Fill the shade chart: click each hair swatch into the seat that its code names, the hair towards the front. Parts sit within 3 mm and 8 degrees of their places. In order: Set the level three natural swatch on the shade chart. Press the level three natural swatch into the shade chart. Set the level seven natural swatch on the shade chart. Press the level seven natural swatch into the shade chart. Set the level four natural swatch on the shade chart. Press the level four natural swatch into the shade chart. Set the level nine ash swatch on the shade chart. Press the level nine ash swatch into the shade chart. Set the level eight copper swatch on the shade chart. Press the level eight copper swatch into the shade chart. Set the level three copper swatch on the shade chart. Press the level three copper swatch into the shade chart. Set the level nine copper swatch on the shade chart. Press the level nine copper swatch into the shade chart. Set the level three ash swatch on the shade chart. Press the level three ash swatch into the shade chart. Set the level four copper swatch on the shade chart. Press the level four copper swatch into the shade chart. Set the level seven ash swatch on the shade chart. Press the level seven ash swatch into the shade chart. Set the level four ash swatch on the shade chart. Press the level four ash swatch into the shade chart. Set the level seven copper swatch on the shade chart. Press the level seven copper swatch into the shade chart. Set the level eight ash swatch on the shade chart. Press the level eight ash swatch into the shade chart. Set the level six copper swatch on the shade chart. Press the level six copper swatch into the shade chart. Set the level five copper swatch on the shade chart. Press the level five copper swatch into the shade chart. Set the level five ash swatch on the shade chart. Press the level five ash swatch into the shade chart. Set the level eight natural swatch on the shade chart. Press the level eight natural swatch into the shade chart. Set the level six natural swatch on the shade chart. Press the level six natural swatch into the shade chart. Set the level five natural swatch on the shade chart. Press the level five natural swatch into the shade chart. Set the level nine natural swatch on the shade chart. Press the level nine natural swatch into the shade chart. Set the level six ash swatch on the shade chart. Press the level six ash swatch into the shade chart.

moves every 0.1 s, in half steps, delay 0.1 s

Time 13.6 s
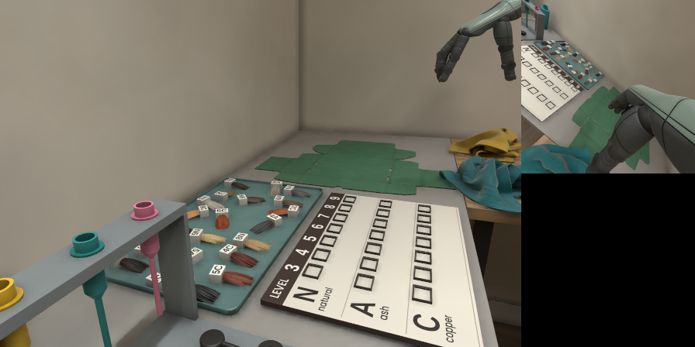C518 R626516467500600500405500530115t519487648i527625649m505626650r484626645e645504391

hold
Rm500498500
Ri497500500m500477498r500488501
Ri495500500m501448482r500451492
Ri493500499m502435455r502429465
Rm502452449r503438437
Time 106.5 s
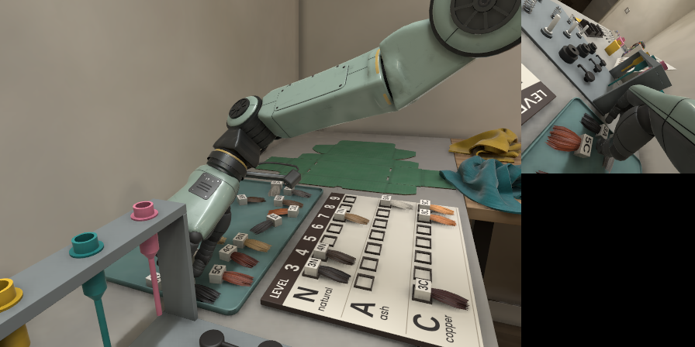C518 R470579368468595501459487410021t519528649i520584650m508552589r487548580e560490353

R509500523
R508500521502502500500
R502498512505508497500
R500498498507516494500
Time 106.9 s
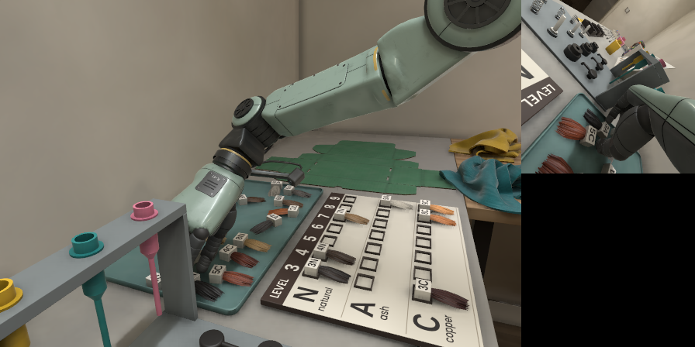C518 R472580373468595502458488410021t519528649i520584650m508552589r487548580e561489356

R498500490509520494500
R496498493509520496500
R494498493509518496500
R495498495509518496500
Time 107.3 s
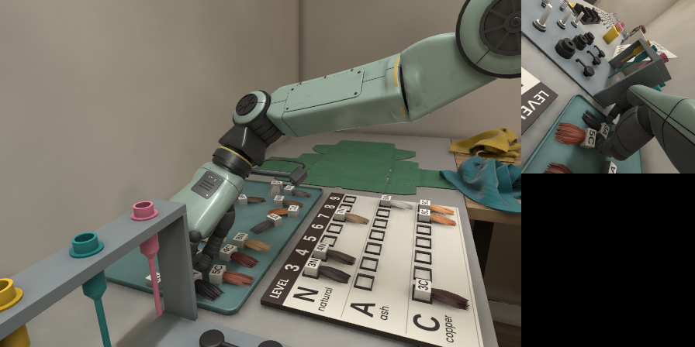C518 R472579372473595512446495416021t519528649i520584650m508552589r487548580e567496348

R497500496505512497500
hold
hold
R501502504500496500500
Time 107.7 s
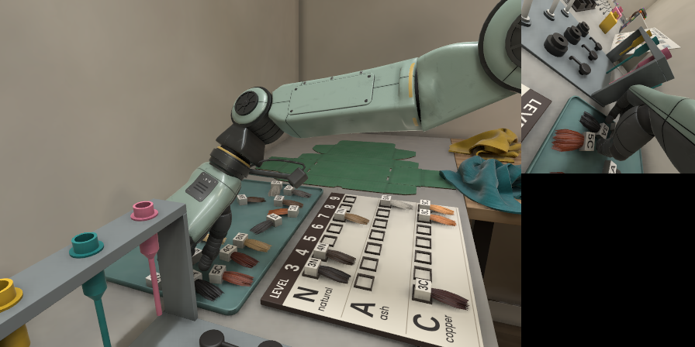C518 R471579372477596518439500421021t519528649i520584650m508552589r487548580e569499345

R501506504t500503500i500497500
R498506502500496500500t500506500i500494500
R498504498500498500500t500509500i501491500
Ri501494500
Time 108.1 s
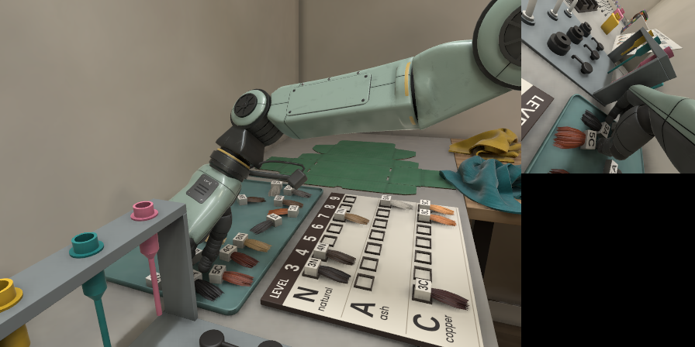C518 R471580372476596517441500419018t519530649i520582650m508552589r487548580e568498346

Rt500505500i501494500
Rt501505498i501494498r500500499
Rt502511496i502487496m500500497r500500497
R500498500t502517495i503483494m500500496r500500496
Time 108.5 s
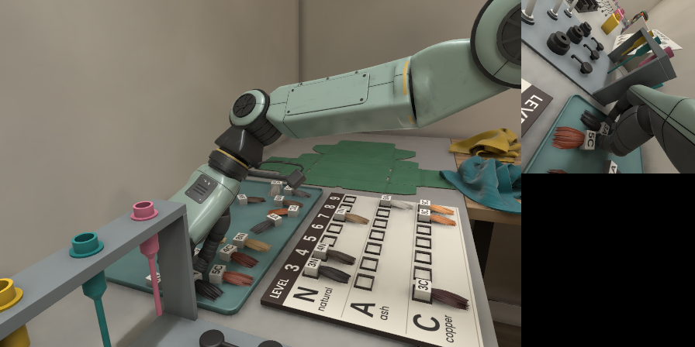C518 R471580372476595517441500419012t519534649i521577651m508552589r487548580e568498346

R500478500i502484495
R504458499m500500496r500500496
R524444497500496500500m500500496
R546440496500492500500r500500497
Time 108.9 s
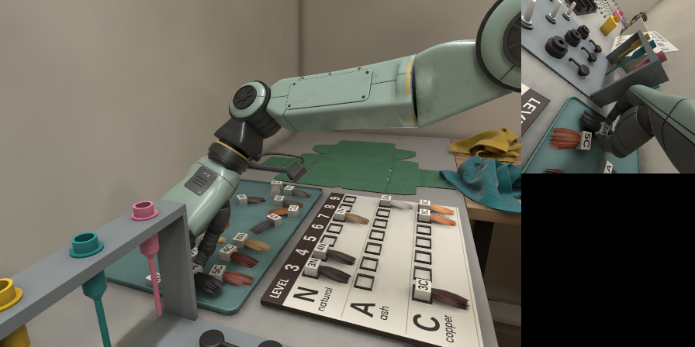C518 R471576372476595517441500419011t519534648i521576650m508552585r487548575e570499345

R575458497500492500500m500500496r500501497
R597482494500490500500
R607496494500490498500m500500496r500501497
R607498494500490498500
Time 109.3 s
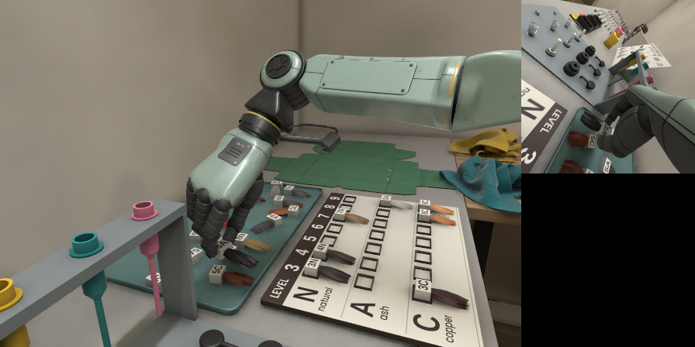C518 R487566371474595516446500416011t519534649i521576650m509552580r487549571e583506339

R607502492500490498500m500501497r500501497
R609504492500490498500
R609504492500490498500
R607508494500490498500m500501499r500502499
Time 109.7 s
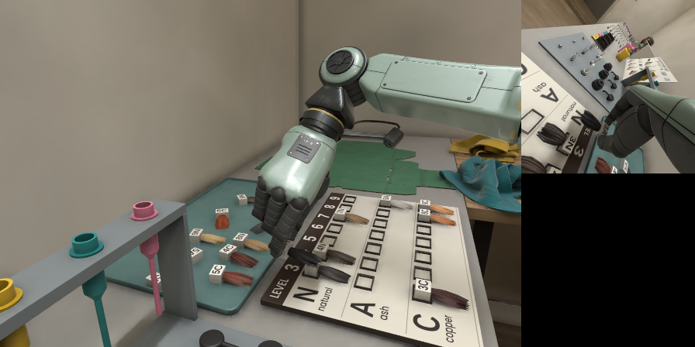C518 R510566369473595515452500412011t519534649i521576650m509553577r486550568e598511331

R601512493500492498500
R593516493500492498500
R569522496500494498500
R542528497500496498500
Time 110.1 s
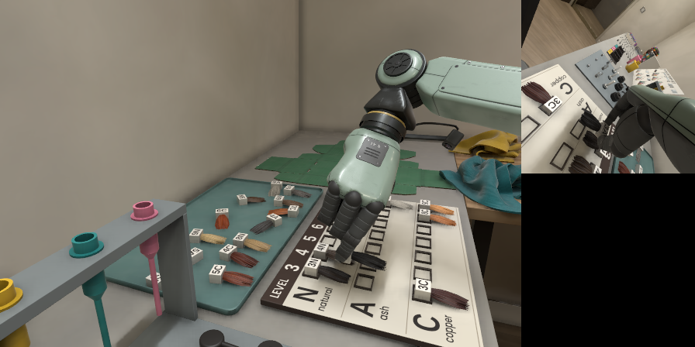C518 R532568368472595513458500409012t519534649i521576650m509554576r486552567e609513322

R520520498
hold
hold
hold
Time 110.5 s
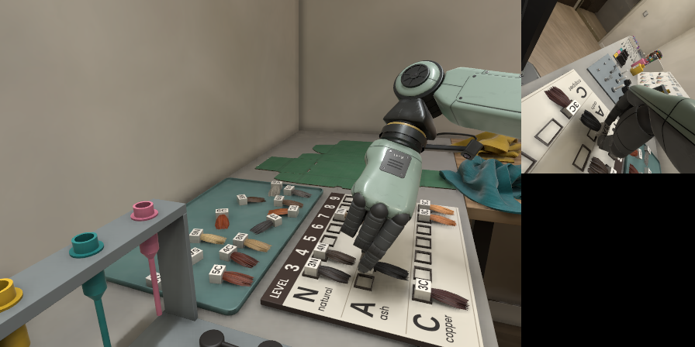C518 R538572367472595512459500409012t519534649i521576650m509554576r486552567e611513320

hold
hold
R500500502
hold
hold
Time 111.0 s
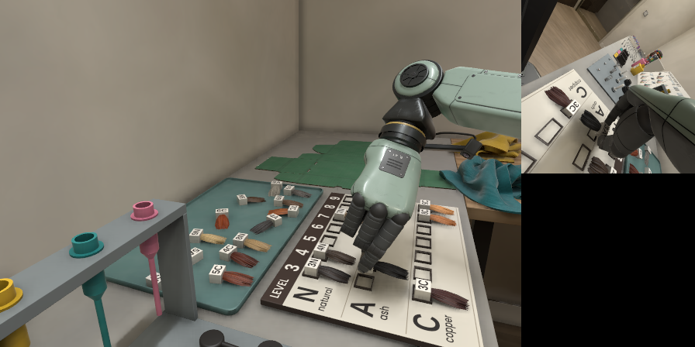C518 R538572367473595512459500409012t519534649i521576650m509554576r486552567e611513320

hold
R497512496500502500500
R495526495500504500500
R497526496500504500500
R500520500
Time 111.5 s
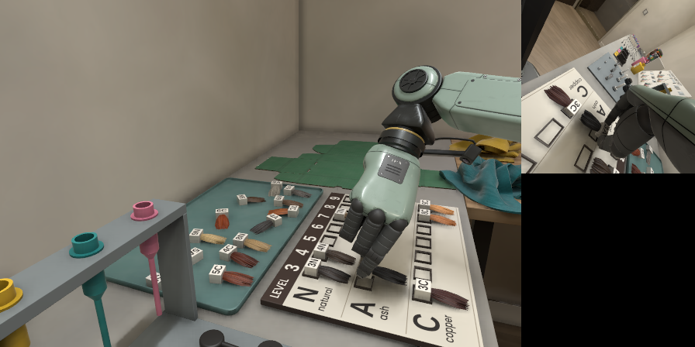C518 R537575367473595512458500409012t519534649i521576650m509554576r486552567e611513320

R500518500
R500516500t502513497i502488497
R500504500t501504499i501496499
R500498500t500499500i500501500
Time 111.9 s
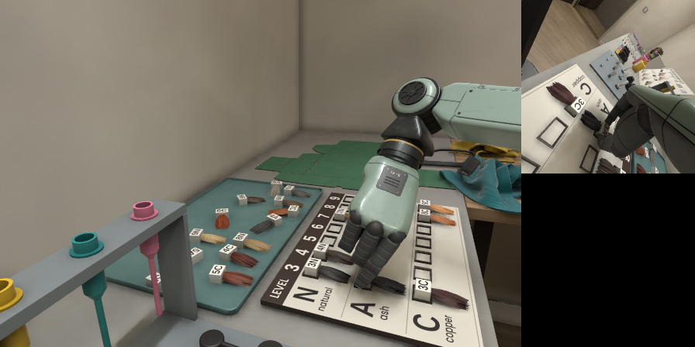C518 R537578367473595513457500410012t519535648i521576650m509554576r486552567e611513320

hold
R500500500t500499500
Ri500501500
Rt500497500i499503500
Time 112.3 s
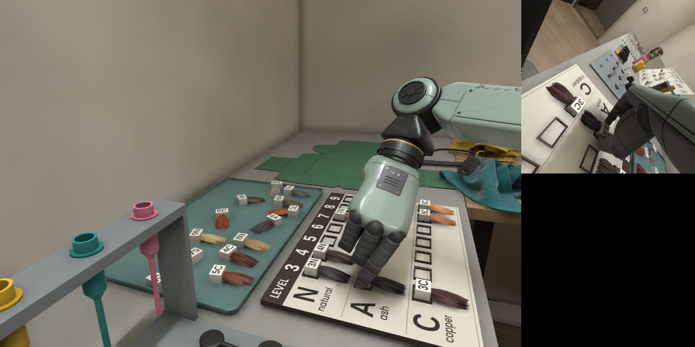C518 R537578367473595513457500410014t519533649i521578650m509554576r486552567e611513320

Rt500496500i499504500
Rt501497500m500500501r500500501
Rt501499500m500499506r500498505
R500496500m500498509r500499506
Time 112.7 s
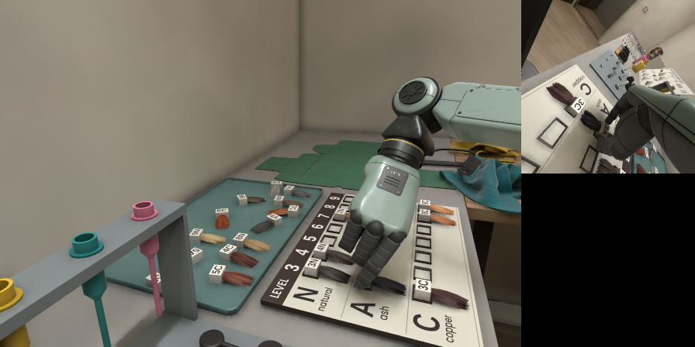C518 R537578367473595513457500410020t519529649i520581650m509554576r486552567e611513320

R500480500t500501500m499498509r500499506
R503468504m499500506r500499506
R516474517509500496500m499500505r500499505
R527492529517500492500m500500503r500498505
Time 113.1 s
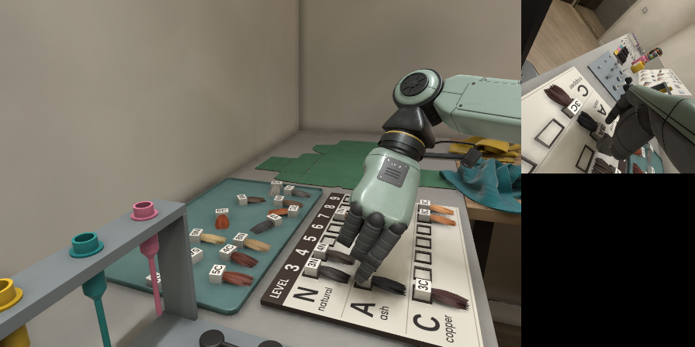C518 R538574367473595513457500410018t520530649i520582650m508552585r487550575e611513320

R521510522511500494500m500500503
R508524509504500497500
R503534505
R506546509
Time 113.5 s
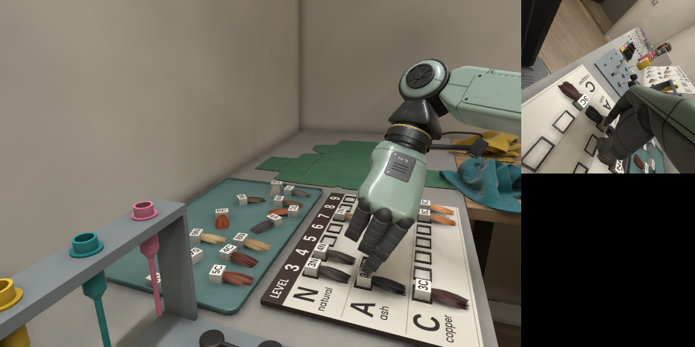C518 R542574371476595520458508410018t520530649i520582650m508552589r487548579e612513319

R506546509
hold
R503546505
hold
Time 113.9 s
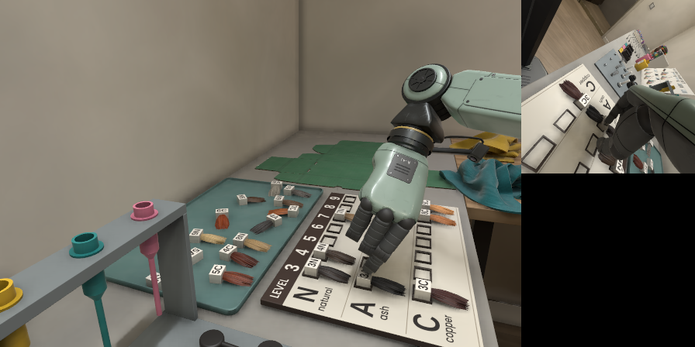C518 R542575372473595518458505410019t520530649i520584649m508552590r487548579e611513320

R503540504i500498502
R500518500
R495492495t500497500i500501502
R484478499
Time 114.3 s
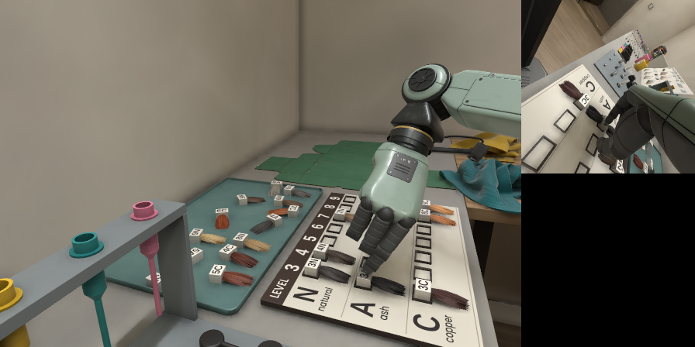C518 R542574372474595518457505410019t520530649i520583650m508552589r487548579e611513320

R471468508504502497500i500502499
R449476519
R425488530498502500500
R410496537496504503500
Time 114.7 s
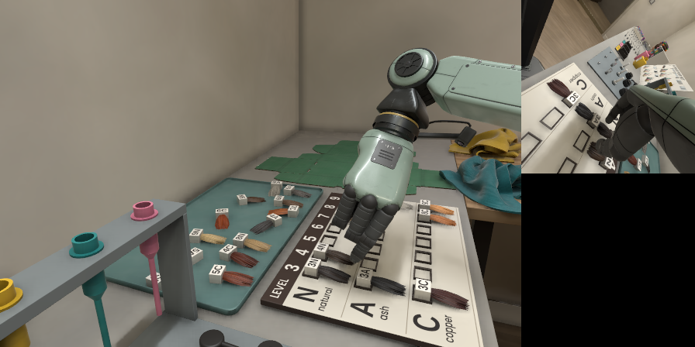C518 R535569374477595520456508410022t519527649i520584650m508552590r487548579e608513323

R404500538496504503500
R404500538496504503500
R404500538496504503500
R406502538496504503500
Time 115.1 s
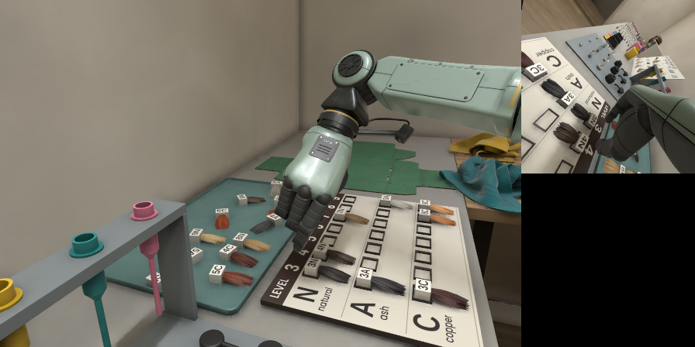C518 R515569382477596518454505411023t519527649i520585650m508552590r487548579e595510337

R406504538497504505500
R413508534497504505500
R423512532496504503500
R442518524498504502500
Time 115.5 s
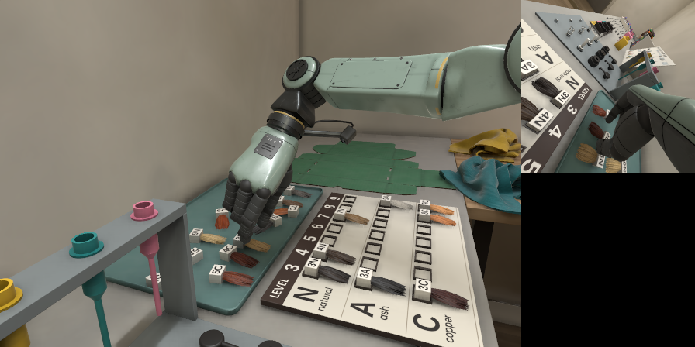C518 R494570390476596516451502413023t519527649i520585650m508552590r487548579e579501350

R462522516
R483518508
R495508503
hold
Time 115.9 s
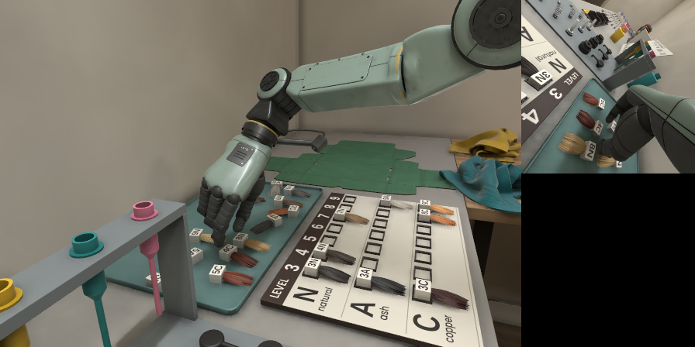C518 R485574394475596515450501413023t519527649i520585650m508552590r487548579e570494358

hold
R497506486498500502500t500502500i500499500
R495514477t500504499i500496499
R495524478t500502500i500499500
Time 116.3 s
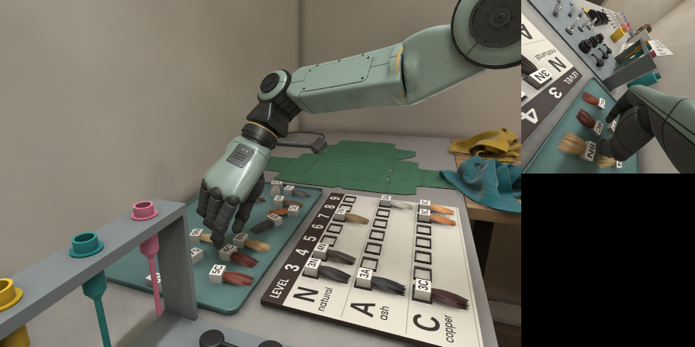C518 R484575393474596515450500414022t519527649i520585650m508552590r487548579e570494357

R498526490t500501500i500499500
R500518498t500504500i500496500
R500508500t500507500i501492500
Rt500510500i501490500
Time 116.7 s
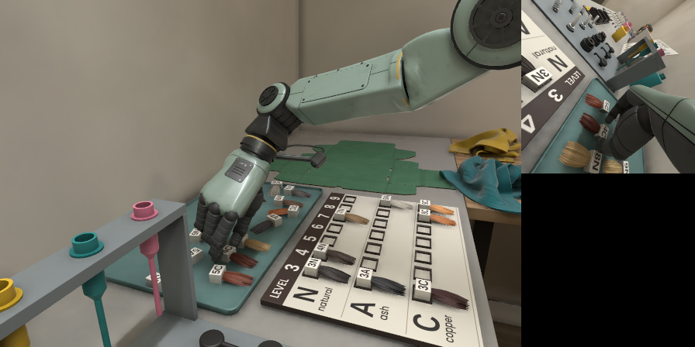C518 R483580390474596515450500413019t520530648i520583650m508552589r487548579e569494357

Rt500503500i500497500
Rt501508498i501492498m500500497r500501497
Rt502514495i502487495m500500496r500500496
R500498500t501515495i502486495
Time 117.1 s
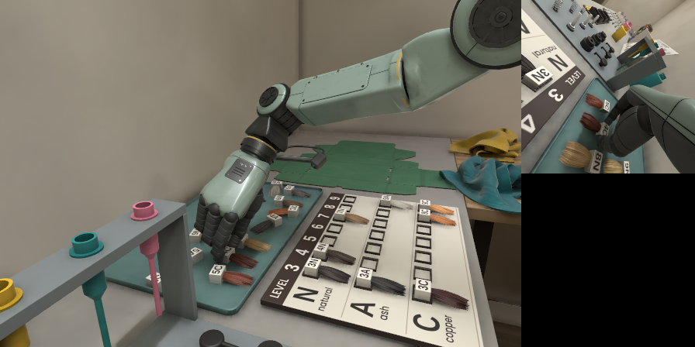C518 R484580390474595515450500413012t519534649i521578650m508552589r487548579e569494357

R500478500t501517495i502484495m500500496r500500497
R504458499t501516496m500500496r500500497
R520450496m500500496r500500497
R535448493500498500500m500500496r500501497
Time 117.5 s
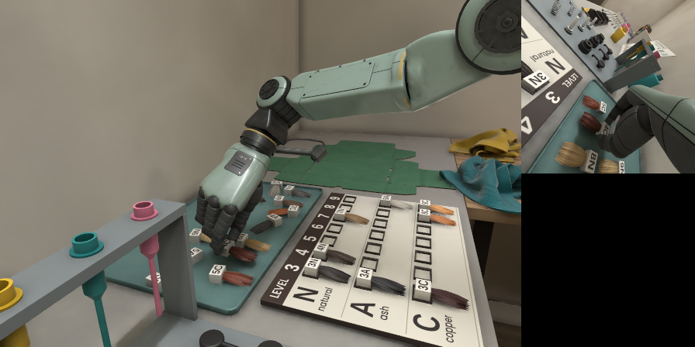C518 R484575390474595515450500413010t519536648i521577650m508552584r487549574e571496355

R556458486500496500500m500500496r500501497
R584476480500496500500
R601490477498496500500m500500497r500501497
R607496474498496500500
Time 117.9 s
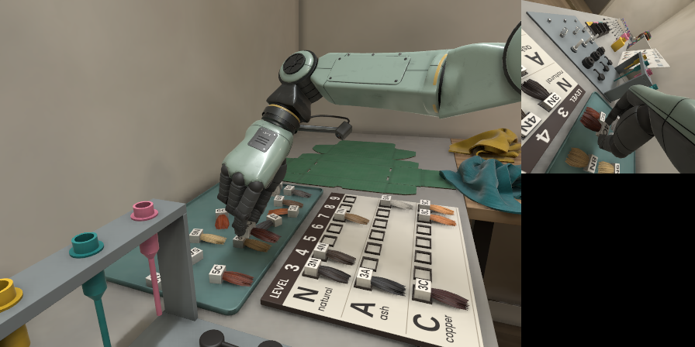C518 R496567387473595515452500412010t519536648i521577650m508552579r487550571e583504347

R607500474500496498500m500501498r500501498
R607502474500496498500r500501498
R607504476500496498500
R607504476500496498500
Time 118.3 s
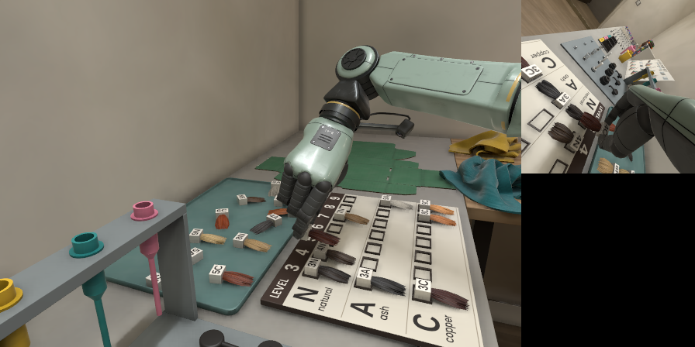C518 R519566381473595514454499411011t519536648i521577650m508553577r486551568e598510336

R607504474500496498500
R607506474500496498500
R603510474500496498500
R597514476500496498500
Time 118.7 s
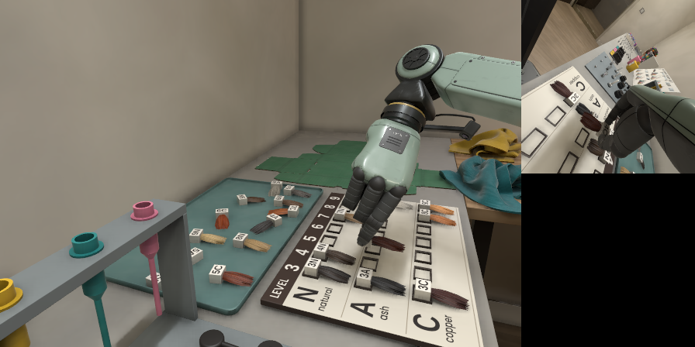C518 R543566376472595513457500410011t519536648i521577650m508553576r486551567e610513323

R582518481500496498500
R554526487
R531524491499498496500
R512512498
